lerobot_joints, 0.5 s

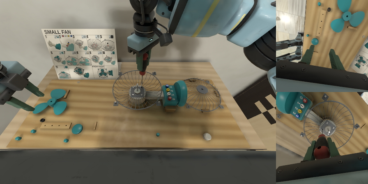R joints 130 13 -85 84 -81 98 22, 520 -21 256, -1 0 -100, -76 65 0, 32. L joints 104 77 -57 130 99 -106 -37, 369 352 227, -1 0 -100, 100 -1 -1, 46. Torso joints 365. Base. Head 0 55. Camera 201 0 516, 58 0 -82, 0 -100 0
{"right_j1.pos": 130.0, "right_j2.pos": 13.2, "right_j3.pos": -85.1, "right_j4.pos": 83.6, "right_j5.pos": -80.8, "right_j6.pos": 98.3, "right_j7.pos": 22.0, "right_grip.pos": 29, "left_j1.pos": 104.4, "left_j2.pos": 76.9, "left_j3.pos": -56.7, "left_j4.pos": 130.1, "left_j5.pos": 99.4, "left_j6.pos": -106.3, "left_j7.pos": -36.9, "left_grip.pos": 42, "t1.pos": 365.3, "forward.pos": 0.0, "left.pos": 0.0, "turn_left.pos": 0.0, "pan.pos": 0.1, "tilt.pos": 54.7}

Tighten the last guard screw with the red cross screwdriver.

{"right_j1.pos": 132.8, "right_j2.pos": 13.4, "right_j3.pos": -89.2, "right_j4.pos": 83.7, "right_j5.pos": -77.5, "right_j6.pos": 94.7, "right_j7.pos": 88.7, "right_grip.pos": 0, "left_j1.pos": 104.7, "left_j2.pos": 76.8, "left_j3.pos": -56.5, "left_j4.pos": 129.9, "left_j5.pos": 99.5, "left_j6.pos": -106.5, "left_j7.pos": -36.9, "left_grip.pos": 42, "t1.pos": 363.7, "forward.pos": 0.0, "left.pos": 0.0, "turn_left.pos": 0.0, "pan.pos": 0.1, "tilt.pos": 54.7}
